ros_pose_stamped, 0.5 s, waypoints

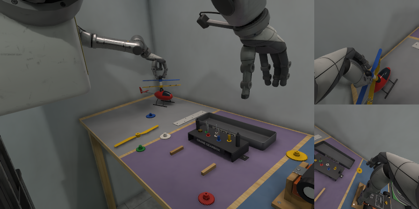R 483 -214 273, 0 0 -100, 100 0 0, 104, tips 9 -10 133, 25 112 135, 7 113 135, -11 113 131. L 677 505 176, 0 0 -100, -99 10 0, 24, tips 15 -31 134, 25 -71 135, 7 -71 135, -11 -44 71. Base. Camera 37 -474 424, 49 80 -34, 83 -55 -12
right_pose: {position: {x: 0.4825, y: -0.2138, z: 0.2729}, orientation: {x: -0.707, y: -0.707, z: 0.001, w: 0.000}}
right_gripper: {position: 0.1037}
right_thumb: {thumb_x: 0.0088, thumb_y: -0.0100, thumb_z: 0.1331}
right_index: {index_x: 0.0249, index_y: 0.1122, index_z: 0.1349}
right_middle: {middle_x: 0.0065, middle_y: 0.1127, middle_z: 0.1353}
right_ring: {ring_x: -0.0114, ring_y: 0.1131, ring_z: 0.1313}
left_pose: {position: {x: 0.6773, y: 0.5049, z: 0.1755}, orientation: {x: -0.670, y: 0.743, z: -0.002, w: 0.001}}
left_gripper: {position: 0.0241}
left_thumb: {thumb_x: 0.0153, thumb_y: -0.0306, thumb_z: 0.1339}
left_index: {index_x: 0.0254, index_y: -0.0709, index_z: 0.1352}
left_middle: {middle_x: 0.0069, middle_y: -0.0709, middle_z: 0.1348}
left_ring: {ring_x: -0.0109, ring_y: -0.0435, ring_z: 0.0713}
base: {forward: 0.0000, left: 0.0000, turn_left: 0.000}

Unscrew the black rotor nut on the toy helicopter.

right_pose: {position: {x: 0.4826, y: -0.2145, z: 0.2731}, orientation: {x: -0.707, y: -0.707, z: 0.001, w: 0.000}}
left_pose: {position: {x: 0.6773, y: 0.5049, z: 0.1755}, orientation: {x: -0.670, y: 0.742, z: -0.003, w: 0.001}}
left_gripper: {position: 0.0151}
left_thumb: {thumb_x: 0.0163, thumb_y: -0.0345, thumb_z: 0.1339}
left_index: {index_x: 0.0254, index_y: -0.0655, index_z: 0.1353}
left_middle: {middle_x: 0.0069, middle_y: -0.0655, middle_z: 0.1349}
left_ring: {ring_x: -0.0109, ring_y: -0.0439, ring_z: 0.0711}
base: {forward: 0.0002, left: -0.0004, turn_left: 0.000}
